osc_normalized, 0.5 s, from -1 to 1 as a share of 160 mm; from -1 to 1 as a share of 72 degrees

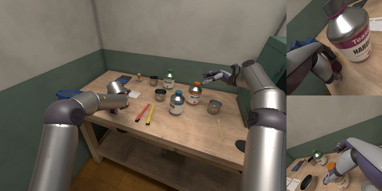R 735 -415 204, 42 76 -50, 87 -49 -1, 102, tips 17 -8 137, 28 111 139, 5 111 138, -17 111 134. L 685 170 19, -1 0 -100, -77 -64 1, 62, tips 17 -12 137, 26 -91 138, 6 -91 138, -15 -91 134. Camera 58 -4 580, 81 -4 -59, -4 -100 0

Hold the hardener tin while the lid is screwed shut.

[0.000, 0.000, 0.000, 0.000, 0.000, 0.000, -1.00, 0.000, -0.016, -0.004, 0.000, 0.015, -0.002, 0.000, 0.016, 0.000, 0.000, 0.016, 0.000, 0.000, 0.000, 0.000, 0.000, 0.000, 0.000, 0.15, 0.001, -0.041, 0.000, -0.001, 0.050, 0.000, 0.000, 0.051, 0.000, 0.002, 0.051, 0.000]
